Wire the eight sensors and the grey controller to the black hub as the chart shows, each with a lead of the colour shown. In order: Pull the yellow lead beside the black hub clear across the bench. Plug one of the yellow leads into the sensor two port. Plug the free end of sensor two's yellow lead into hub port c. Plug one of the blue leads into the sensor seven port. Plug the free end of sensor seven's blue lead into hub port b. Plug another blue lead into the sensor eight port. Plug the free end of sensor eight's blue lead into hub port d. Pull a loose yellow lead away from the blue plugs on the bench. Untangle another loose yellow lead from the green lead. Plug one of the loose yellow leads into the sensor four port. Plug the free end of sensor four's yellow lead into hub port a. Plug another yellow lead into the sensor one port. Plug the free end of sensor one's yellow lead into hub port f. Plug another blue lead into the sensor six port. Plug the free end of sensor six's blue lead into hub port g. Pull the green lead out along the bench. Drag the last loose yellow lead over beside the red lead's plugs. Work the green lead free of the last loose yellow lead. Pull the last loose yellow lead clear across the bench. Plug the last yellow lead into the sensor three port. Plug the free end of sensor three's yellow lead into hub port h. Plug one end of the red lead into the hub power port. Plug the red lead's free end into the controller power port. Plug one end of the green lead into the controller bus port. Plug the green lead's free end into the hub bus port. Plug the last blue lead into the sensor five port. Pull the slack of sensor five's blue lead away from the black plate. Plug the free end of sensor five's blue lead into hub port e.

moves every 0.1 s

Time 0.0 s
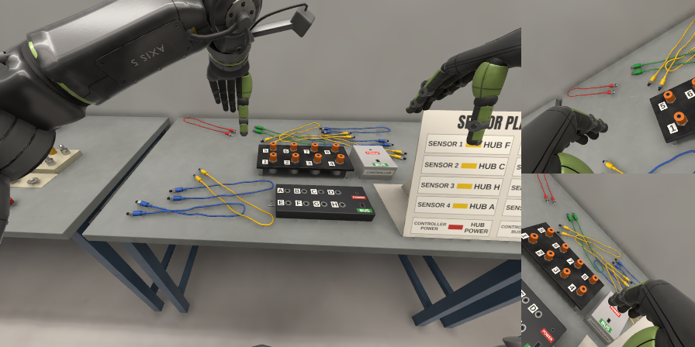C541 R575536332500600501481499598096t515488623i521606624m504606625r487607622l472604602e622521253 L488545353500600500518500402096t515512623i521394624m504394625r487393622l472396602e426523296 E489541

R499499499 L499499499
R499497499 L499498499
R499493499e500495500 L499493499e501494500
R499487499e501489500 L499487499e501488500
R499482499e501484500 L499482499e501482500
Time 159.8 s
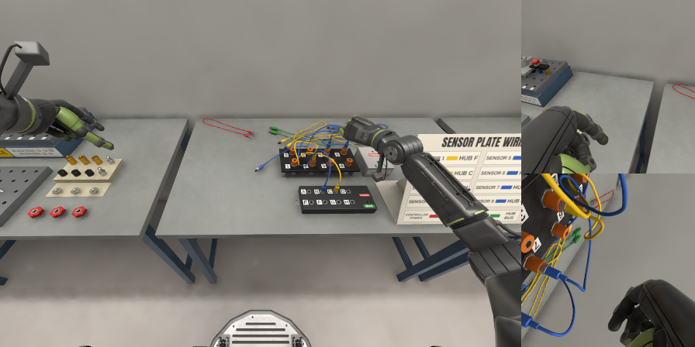C548 R583604399537533587408503538011t518529607i517566608m507544574r490540566l479539560e608591277 L408569345536588530564500423048t515496624i515410625m507456575r490460566l479461559e372575262 E500548

hold
hold
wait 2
R500500498
hold
hold
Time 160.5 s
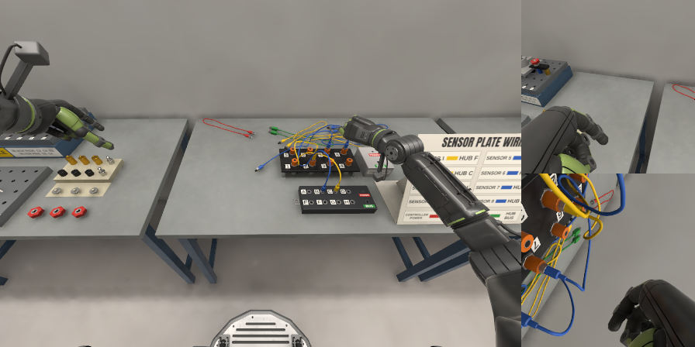C548 R583604399537533587408503538011t518529607i517566608m507544574r490540566l479539560e608591277 L408569345536588530564500423048t515496624i515410625m507456575r490460566l479461559e372575262 E500548

R491499496496501503500t500498500i500501500
R482498493491502506500
R474497491488504508500i500501500
R470497490487504510500
R469497490486504511500
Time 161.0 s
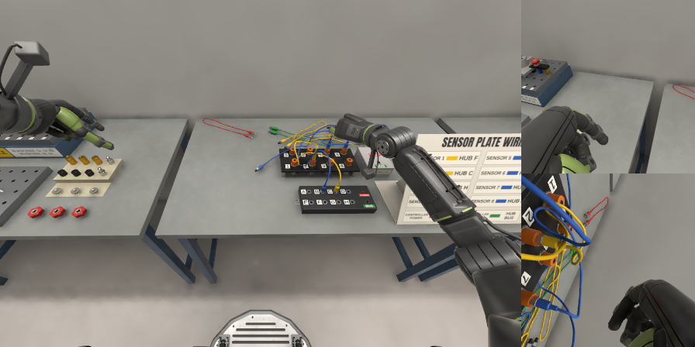C548 R573604395536551578410498543014t518527607i517567608m507544574r490540566l479539560e603594280 L408569345536588530564500423048t515496624i515410625m507456575r490460566l479461559e372575262 E500548

R470497490486504510500
R475497491489503508500
R483499493492502506500
R492498496495501504500
R498499498
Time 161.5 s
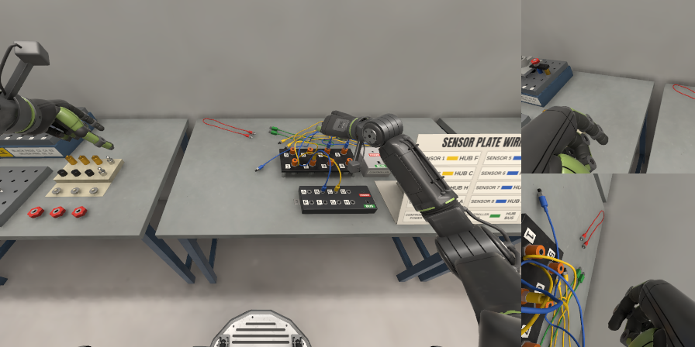C548 R561604391531569566412494548014t518527607i517567608m507544574r490540566l479539560e598594286 L408569345536588530564500423048t515496624i515410625m507456575r490460566l479461559e372575262 E500548

hold
hold
hold
hold
B503499500
B512496500
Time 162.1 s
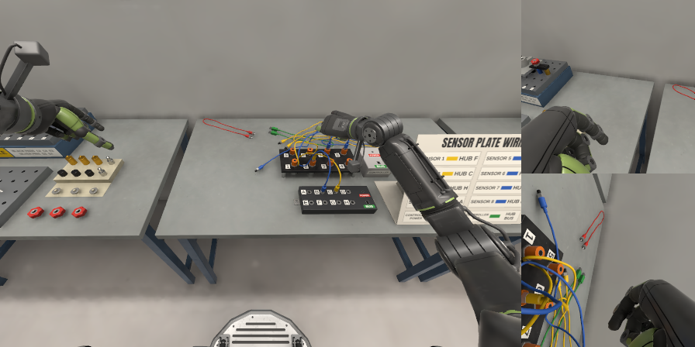C548 R561604392531569566412494548014t518527607i517567608m507544574r490540566l479539560e598594286 L408569345536588530564500423048t515496624i515410625m507456575r490460566l479461559e372575262 E500548

B525492500
B536488500
B543485500
R502502504 B547484500
B547485500
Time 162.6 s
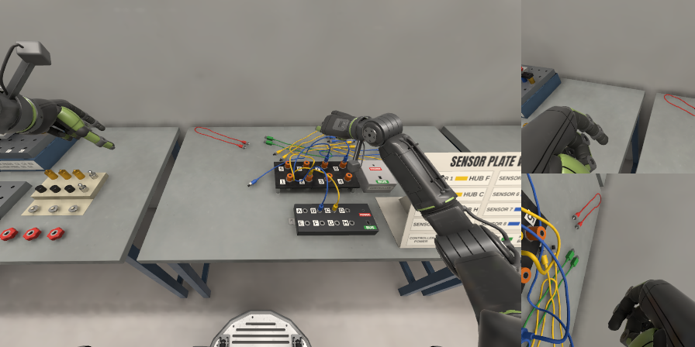C548 R561605392531569565413494548014t518527607i517567608m507544574r490540566l479539560e597594283 L408569345536588530564500423048t515496624i515410625m507456575r490460566l479461559e371575259 E500548

B541486500
B532489500
B521493500
B509497500
hold
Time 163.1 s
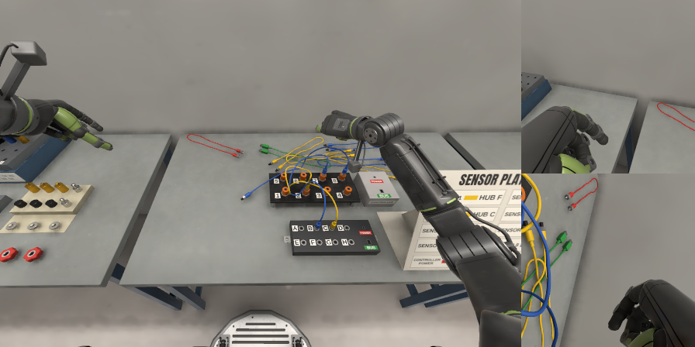C549 R561605390531569565412494548014t518527607i517567608m507544574r490540566l479539560e598594284 L408569343536588530564500423048t515496624i515410625m507456575r490460566l479461559e371575260 E500548

hold
hold
hold
hold
hold
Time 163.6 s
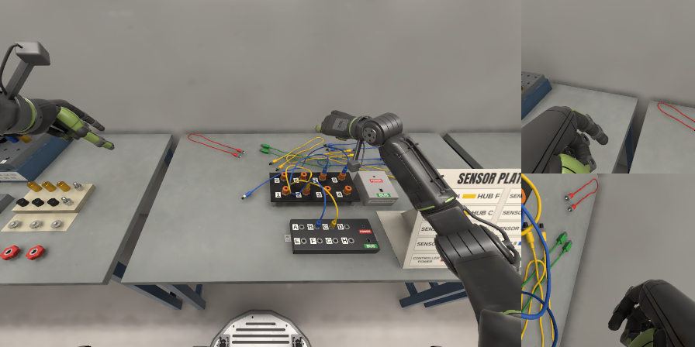C548 R561605392531569565412494548014t518527607i517567608m507544574r490540566l479539560e598594286 L408569345536588530564500423048t515496624i515410625m507456575r490460566l479461559e372575262 E500548

hold
hold
hold
R492496496496501503500
R482493494492502506500
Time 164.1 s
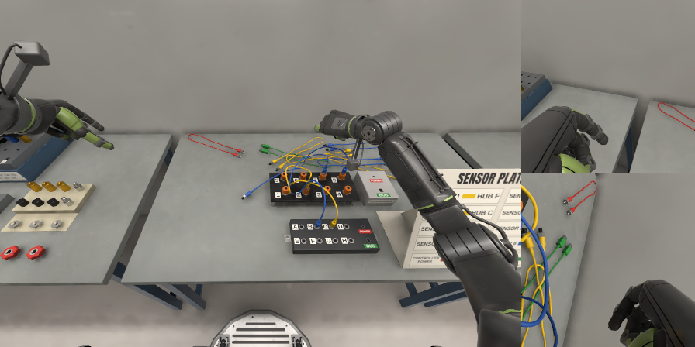C548 R558604391529573562413493549014t518527607i517567608m507544574r490540566l479539560e597594287 L408569345536588530564500423048t515496624i515410625m507456575r490460566l479461559e372575262 E500548

R474489491488503509500
R470489489486504510500
R468491489486504510500
R469496488485504511500
R470501488485504511500
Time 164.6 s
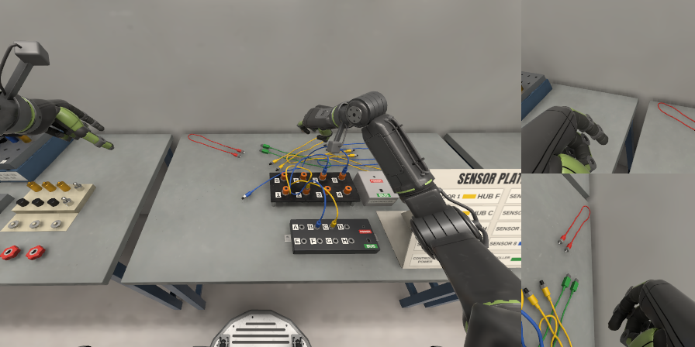C548 R541601384517591539419490558014t518527607i517567608m507544574r490540566l479539560e589591295 L408569345536588530564500423048t515496624i515410625m507456575r490460566l479461559e372575262 E500548

R470504489486503511500
R469508490486503511500
R470509490485504511500
R470510489485504511500
R470510489486504511500
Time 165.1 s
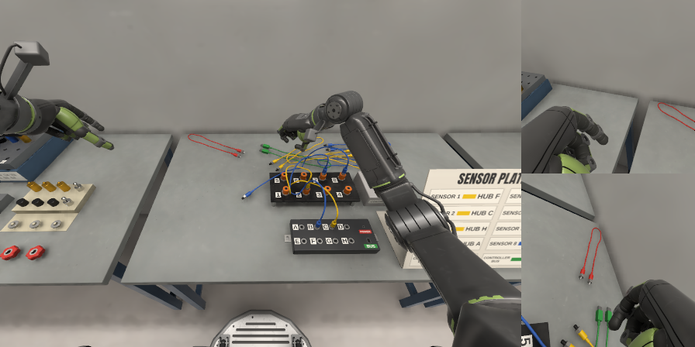C548 R523607378498599512425491566014t518527607i517567608m507544574r490540566l479539560e578592299 L408569345536588530564500423048t515496624i515410625m507456575r490460566l479461559e372575262 E500548

R470512489486504511500
R470514489485504511500
R470518489485504511500
R470523489486504511500e486505500
R470528489486504511500e488506498
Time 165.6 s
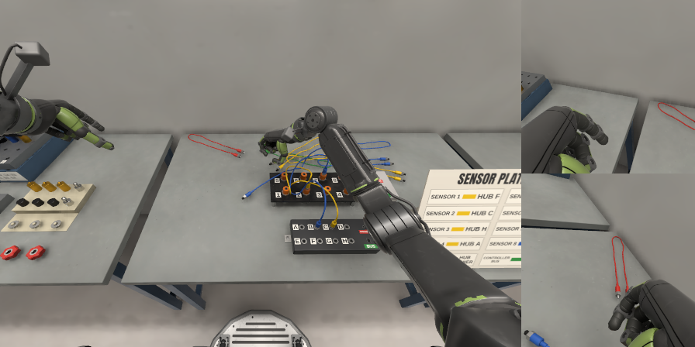C548 R505618372478596485432496573014t518527607i517567608m507544574r490540566l479539560e568596300 L408569345536588530564500423048t515496624i515410625m507456575r490460566l479461559e372575262 E500548

R471532490486504511500
R473538489488503510500
R476540489490502508500
R485535492495502504500
R493526495
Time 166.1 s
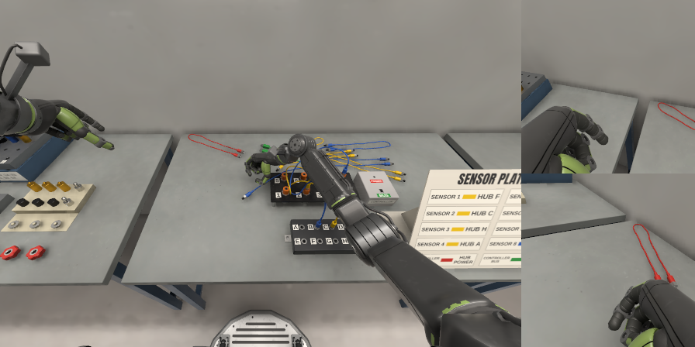C548 R492638366464588470436500577014t518527607i517567608m507544574r490540566l479539560e559603296 L408569345536588530564500423048t515496624i515410625m507456575r490460566l479461559e372575262 E500548

R499514497500500500500
R500503498
R501499499
hold
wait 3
R502498500
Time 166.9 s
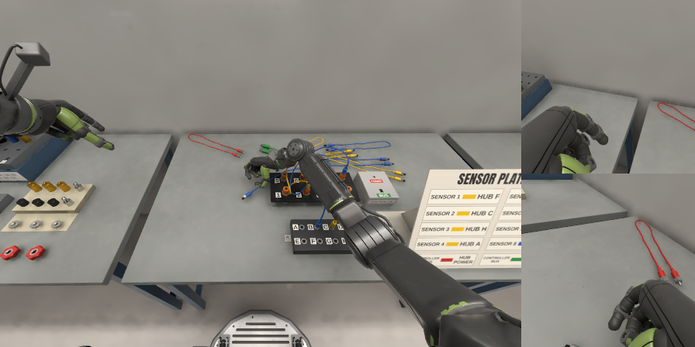C548 R492640366464588470435500576014t518527607i517567608m507544574r490540566l479539560e558604296 L408569345536588530564500423048t515496624i515410625m507456575r490460566l479461559e372575262 E500548

hold
hold
hold
R498506495500501501500
R496515492500502501500
R494521489500503500500
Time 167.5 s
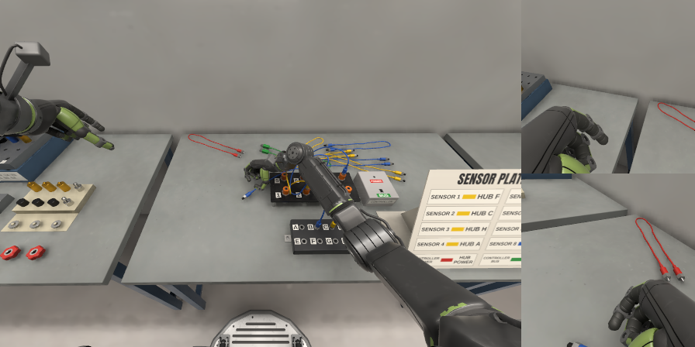C548 R491644365463588470437500577014t518527607i517567608m507544574r490540566l479539560e558605294 L408569345536588530564500423048t515496624i515410625m507456575r490460566l479461559e372575262 E500548

R493521489501503500500
R494517492
R497510495
hold
R501500499
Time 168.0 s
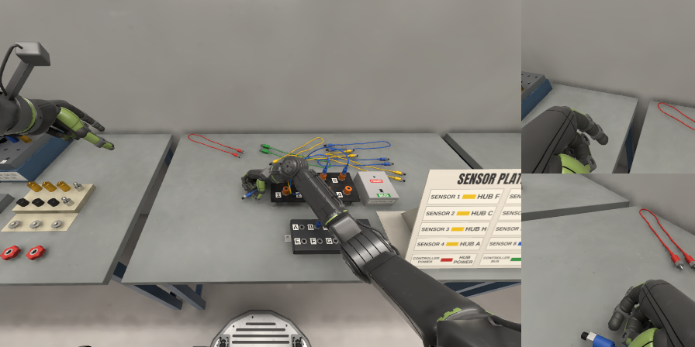C548 R488651361463588471439500579014t518527607i517567608m507544574r490540566l479539560e557609290 L408569345536588530564500423048t515496624i515410625m507456575r490460566l479461559e372575262 E500548

R501499499
hold
R501499499500501500500
R501501499500504500500
R501504498500507500500
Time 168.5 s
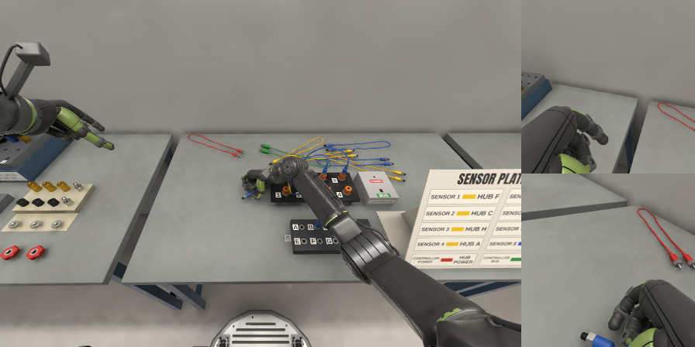C548 R488652362462588472441500581014t518527607i517567608m507544574r490540566l479539560e557610290 L408569345536588530564500423048t515496624i515410625m507456575r490460566l479461559e372575262 E500548

R501505498499506500500
R501504499
R501505499
R501505499
R501504499
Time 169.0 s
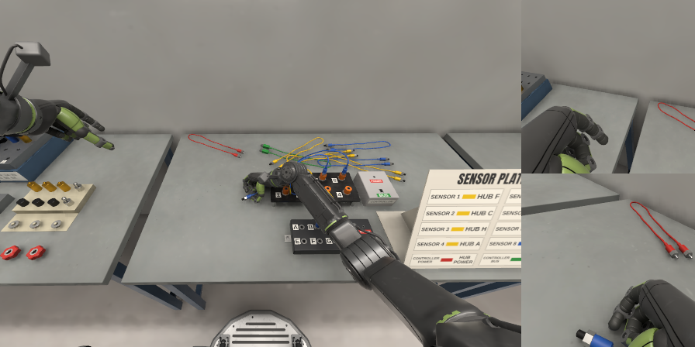C548 R488655361461588474445501584014t518527607i517567608m507544574r490540566l479539560e557611288 L408569345536588530564500423048t515496624i515410625m507456575r490460566l479461559e372575262 E500548

R501504499
R501505499
R501499499
Rt499500500
hold
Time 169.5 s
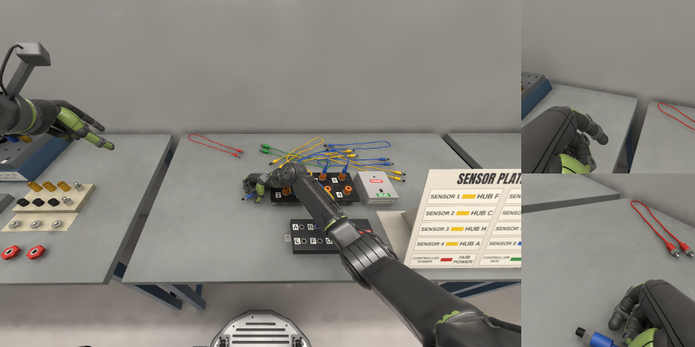C548 R488656362461588474445501583014t518527606i518567608m507544574r490540566l479539560e556611288 L408569345536588530564500423048t515496624i515410625m507456575r490460566l479461559e372575262 E500548

hold
hold
hold
Rt500505500i500495500
hold
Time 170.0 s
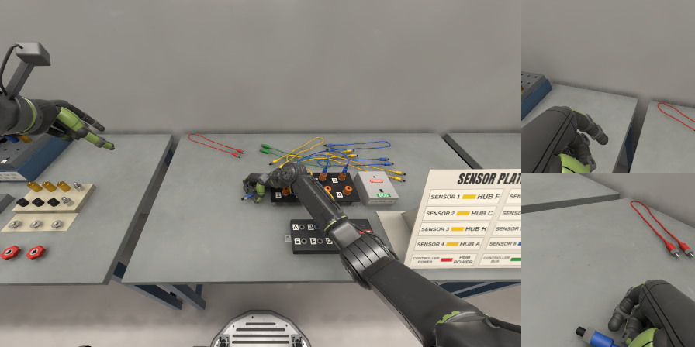C548 R488656361461588474445501583010t518529606i518564608m507544574r490540566l479539560e556611288 L408569345536588530564500423048t515496624i515410625m507456575r490460566l479461559e372575262 E500548

R501500499i501495500
Ri501495500
Rt500502500i501495500
R501501499t500502500i500495500
Rt500500499i500498499
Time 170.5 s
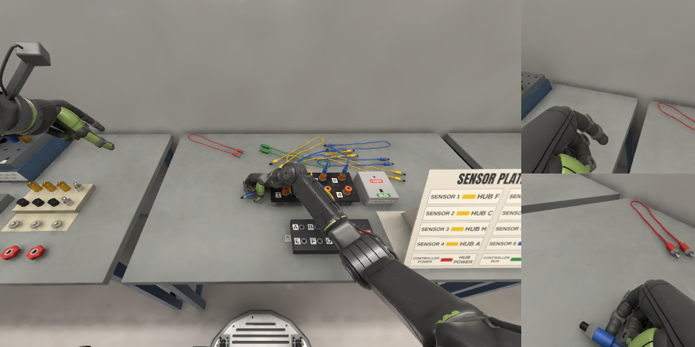C548 R488656362461588474445500583005t518532606i518558608m507544574r490540566l479539560e556611288 L408569345536588530564500423048t515496624i515410625m507456575r490460566l479461559e372575262 E500548

Rt500503498i501496498m500500499r500500499l500500499
Rt500506498i501494497m500500497r500500497l500500497
R501500499t500506498l501500497
Rt500506498i501494497m500500497r500500497
Rm500500497r500500497l501501497
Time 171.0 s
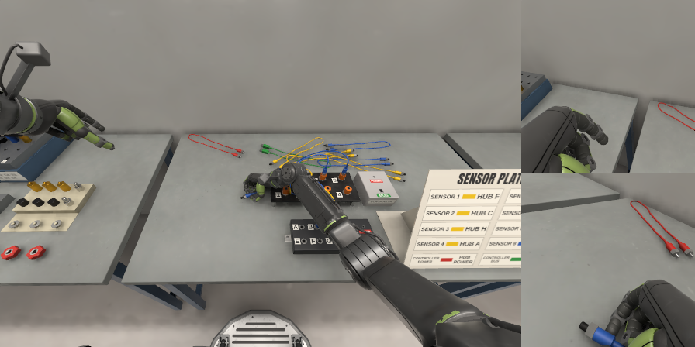C548 R488656362461588474445500583003t518533606i519558607m507544570r490540563l479539556e556611288 L408569345536588530564500423048t515496624i515410625m507456575r490460566l479461559e372575262 E500548

Ri501493497m500500497
Rm500500497r500500497l500500498
Rm500500497r500500497l500500498
hold
Rm500500497r499501497l500501498
hold
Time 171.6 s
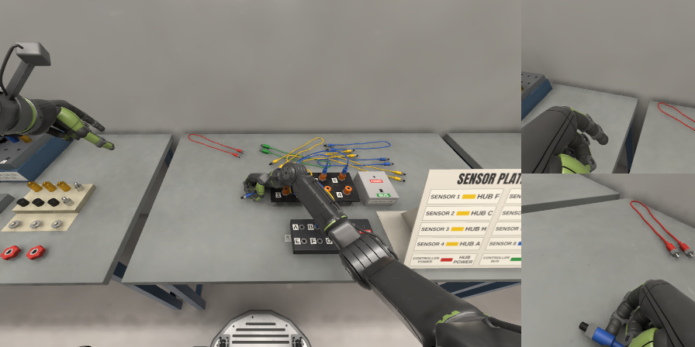C548 R488656362461588474445500583003t518533606i518558608m507544565r490541558l479540552e556611288 L408569345536588530564500423048t515496624i515410625m507456575r490460566l479461559e372575262 E500548

hold
Rm500501498r500501499l500501499
hold
hold
Rr500502499
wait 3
R501486498t500507496i501491496m500500501
R501469498t501512494i503487493r500500501
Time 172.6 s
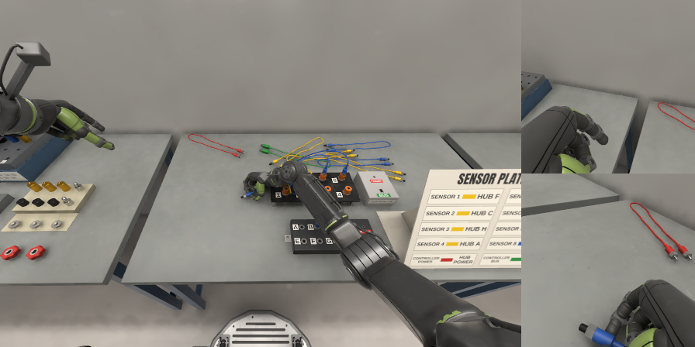C548 R488652361461588474445501584003t518534606i518557608m507545563r490543556l478542551e557611288 L408569345536588530564500423048t515496624i515410625m507456575r490460566l479461559e372575262 E500548

R501454499t501511495i502488494
R502447498501499500500t501512494i503487493r499500500
R502445499502498499500t502514493i503486491e514483516
R503445500503498499500t502515492i503485490e515479519
R503445500503498499500e514475520
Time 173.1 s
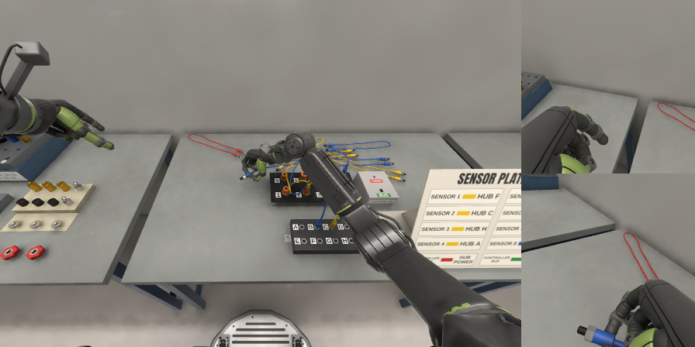C548 R489623362462590477443498582001t517535605i519557608m507545563r489543556l478541551e563605294 L408569345536588530564500423048t515496624i515410625m507456575r490460566l479461559e372575262 E500548

R503445500503497499500t502514493m500500499e512472520
R504445501505497498500e508472519
R505447501507496498500
R507461502510494497500t503512494i502486491r500500499
R509478504513492495500t502511495i501487492
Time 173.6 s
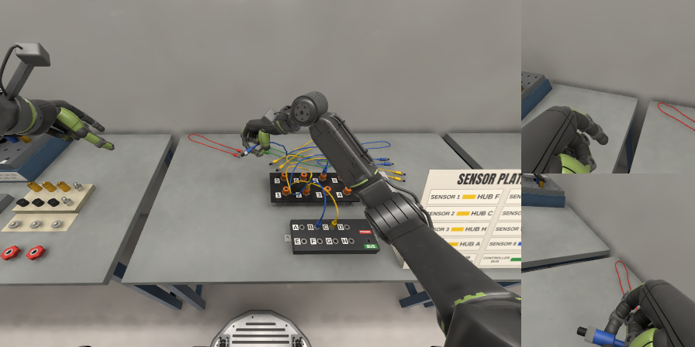C548 R492599364469594487437489577001t517535605i518557608m507545562r489543556l478541551e568592303 L408569345536588530564500423048t515496624i515410625m507456575r490460566l479461559e372575262 E500548

R509490506515491494500t502506498i501492496l500501499
R509497506515491495500
R508499504512493496500
R506499502509495497500
R504499501
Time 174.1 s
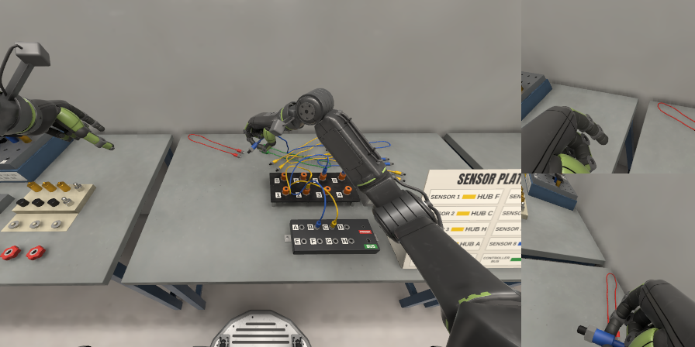C548 R495598367478597505426480564002t517534606i518557609m507545562r490543555l478542550e572590303 L408569345536588530564500423048t515496624i515410625m507456575r490460566l479461559e372575262 E500548

R502499500501499500500
R501499499
hold
hold
hold
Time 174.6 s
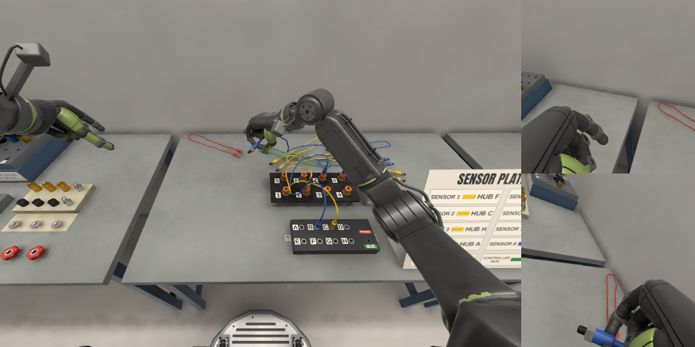C548 R496598367477597505426480564002t517534606i518557609m507545562r490543555l478542550e572590303 L408569345536588530564500423048t515496624i515410625m507456575r490460566l479461559e372575262 E500548

hold
B499496501
B497491502
B497491502
R504498498501500500500
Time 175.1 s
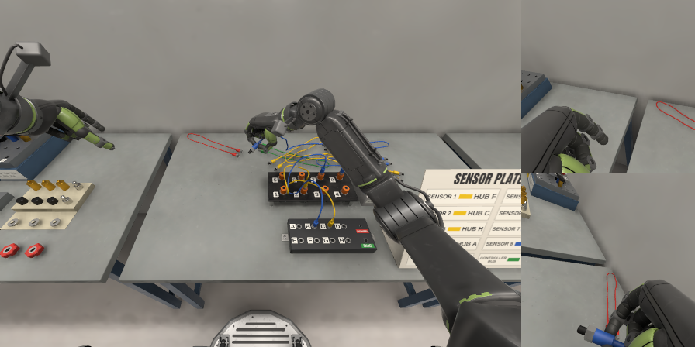C548 R496598367477597505426479564002t517534606i518557609m507545562r490543555l478542550e571590303 L408569345536588530564500423048t515496624i515410625m507456575r490460566l479461559e371575262 E500548

hold
hold
hold
hold
hold
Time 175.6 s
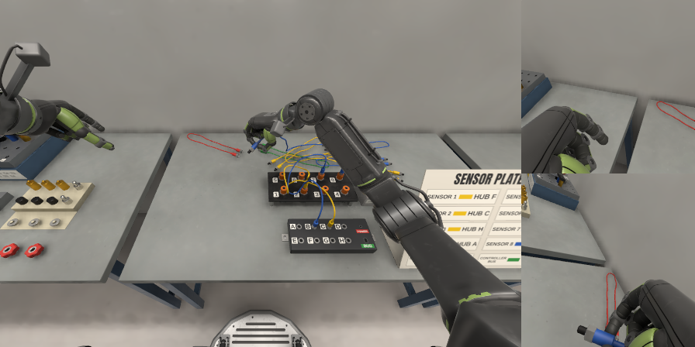C548 R496598367478597505426480564002t517534606i518557609m507545562r490543555l478542550e572590303 L408569345537588530564500423048t515496624i515410625m507456575r490460566l479461559e373575262 E500548

hold
hold
hold
hold
R510499507504498498500
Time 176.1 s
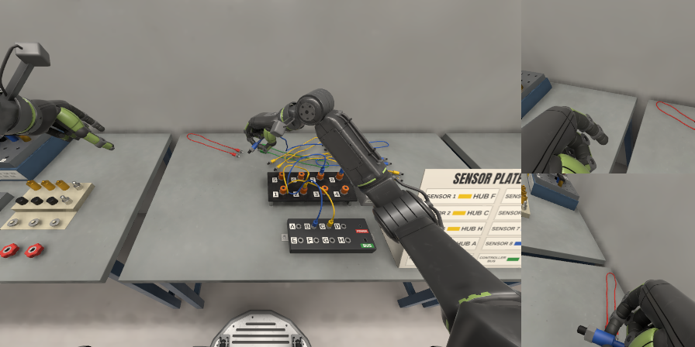C548 R496598368478597506425479563002t517534606i518557609m507545562r490543555l478542550e572590303 L408569345536588530564500423048t515496624i515410625m507456575r490460566l479461559e372575262 E500548

R520499516509495497500
R528498523513493496500
R531499526515491495500i502491495l500499501
R532500523515491495500t502509496i502490494
R532501516516491494500t502511495i502488493
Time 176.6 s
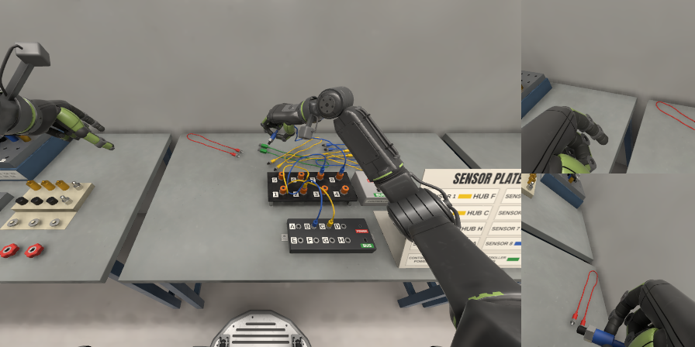C548 R512598381485595527415473545002t517534606i519557609m507545562r490543556l477542551e578587302 L408569345536588530564500423048t515496624i515410625m507456575r490460566l479461559e372575262 E500548

R531503500516491494500t502509495i502489493
R531505484516491495500t501506497i501492495
R531507473516491495500
R530509467515491494500t502507497i499491494
R530509464515491494500t502508497i501489494
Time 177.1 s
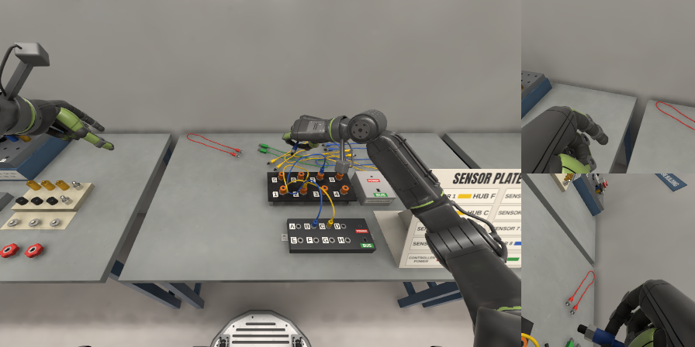C548 R528601371488584553406474522002t518534606i519557608m507545562r490543556l477541551e595593289 L408569345536588530564500423048t515496624i515410625m507456575r490460566l479461559e372575262 E500548

R530510464515491495500t502510495i502488493
R530510464515491495500t502512494i503487492 L501499499
R530510464515491494500t501513493i503486491
R530510464515491494500t502515493i504484490
R530510464515491495500
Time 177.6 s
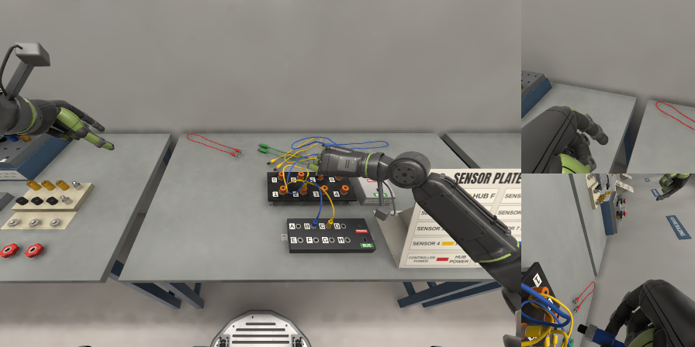C548 R544606352486567573402482498002t518535605i518557608m507545562r490543556l477541551e615593263 L408569345536588530564500423048t515496624i515410625m507456575r490460566l479461559e372575262 E500548

R530510464515491495500t502514493
R530510465514491495500
R527510468513492495500e519474457
R524511473512493496500
R522516476512494496500
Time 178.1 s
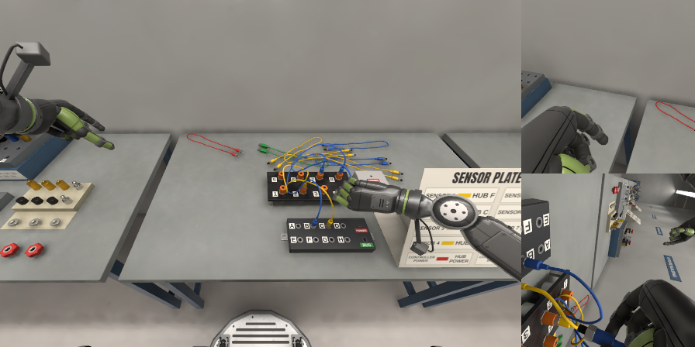C548 R558611336479548585402494480002t518535605i518557608m507545562r490543556l477541551e626582238 L408569345536588530564500423048t515496624i515410625m507456575r490460566l479461559e372575263 E500548

R521528477511495497500
R517535482508496497500
R509533491504498498500e483524483
R503525498i503486491e489515495
R500513500t501512495i503487492e495507499
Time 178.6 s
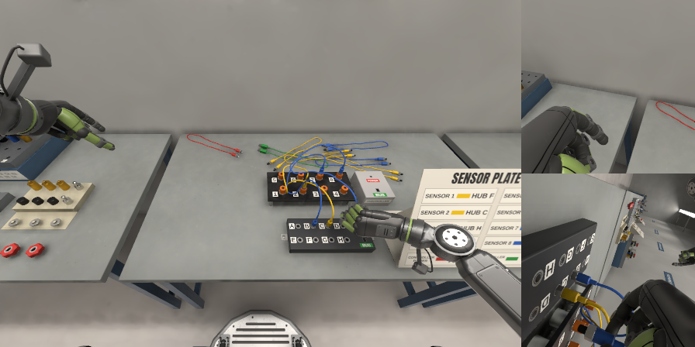C548 R563627330477540589403500474002t518535605i518557608m507545562r490543556l477541551e618594225 L408569345536588530564500423048t515496624i515410625m507456575r490460566l479461559e372575263 E500548

Rt501507497i502491495l501501500e499502500
Rt501506498i502492496
hold
hold
hold
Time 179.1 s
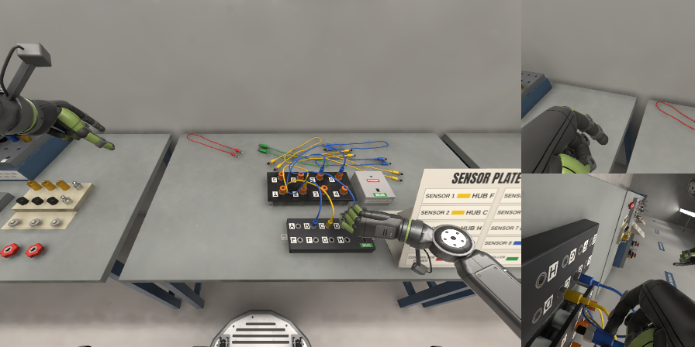C548 R563627330477541588403500475002t518534606i520557609m507545562r490543556l478542551e618595225 L408569345536588530564500423048t515496624i515410625m507456575r490460566l479461559e372575263 E500548

R500500499
R499500499
hold
hold
hold
R503512500
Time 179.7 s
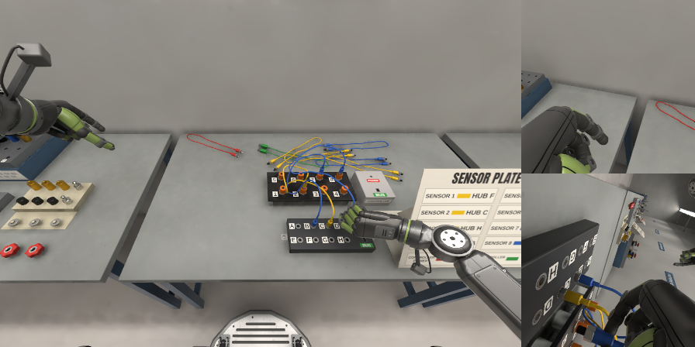C548 R563628330477541588403500475002t518534606i520557609m507545562r490543556l478542551e618595225 L408569345536588530564500423048t515496624i515410625m507456575r490460566l479461559e372575263 E500548

R505524500
R504523500
R501514500e495507500
R500506499e499502501
hold
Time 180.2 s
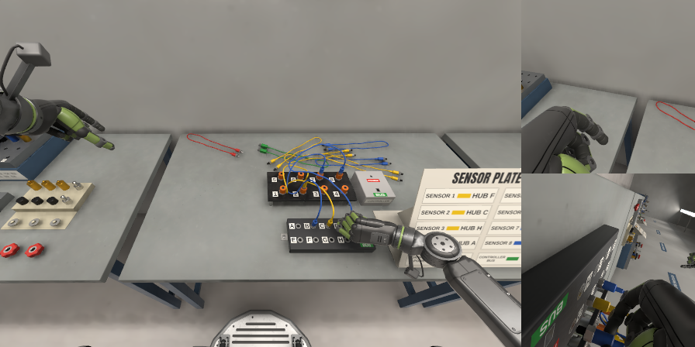C548 R565637330477541588403500475002t518534606i520557609m507545562r490543556l478542551e614600224 L408569345536588530564500423048t515496624i515410625m507456575r490460566l479461559e372575263 E500548

hold
hold
R500500499
R500501499
R500502499
R500503499
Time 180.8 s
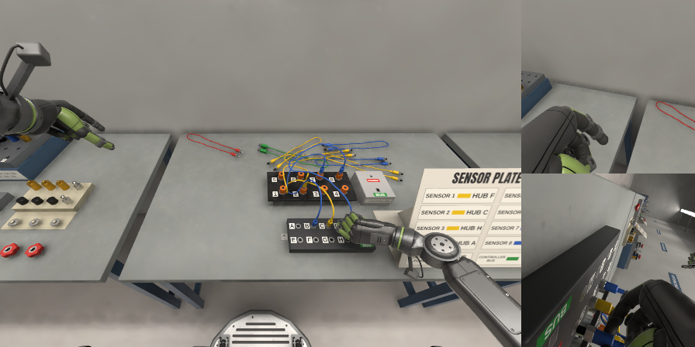C548 R565638330477541588403500475002t518534606i520557609m507545562r490543556l478542551e613601224 L408569345536588530564500423048t515496624i515410625m507456575r490460566l479461559e372575263 E500548

R500504500
R501504500
hold
Rt502507497i501491495
R500501499t502509496i501490494
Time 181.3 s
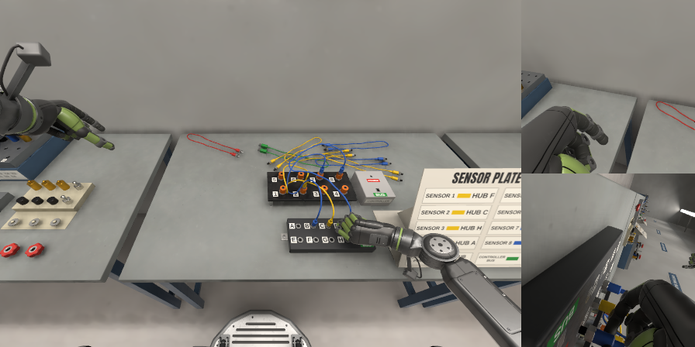C548 R565639330477541588403500475002t517534606i520557609m507545562r490543556l478542551e613602224 L408569345536588530564500423048t515496624i515410625m507456575r490460566l479461559e372575263 E500548

Rt502511495i501488493
Rt503514493i502485490m500500501l500499500
R502501499t504521488i505480485
R503501499t504522486i505479484
Rt504522486i505478484
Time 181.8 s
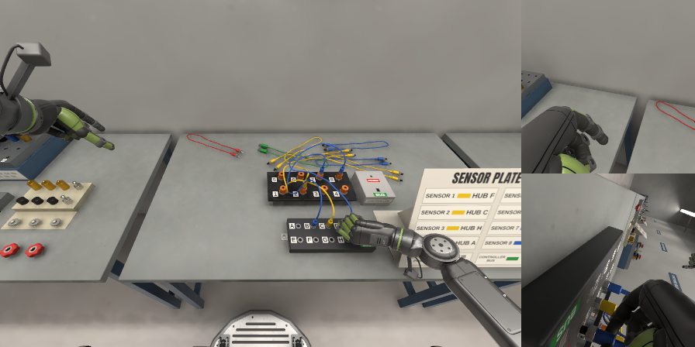C548 R565639330477541588403500475001t518535605i518557608m507545563r490543556l478541551e613602224 L408569345536588530564500423048t515496624i515410625m507456575r490460566l479461559e372575263 E500548

R501503499
R501505499t503521488
R501508499
R501510500
R502511500500500500500
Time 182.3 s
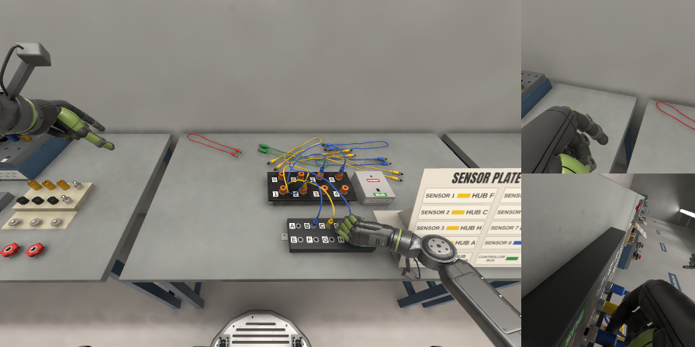C548 R565640330477540589403500474000t516536605i518557608m507545563r490543556l478541551e612603224 L408569345536588530564500423048t515496624i515410625m507456575r490460566l479461559e372575263 E500548

R502511500
R502509500
hold
hold
R502504499t503511495i502487493
R502501499t501500500i500499500
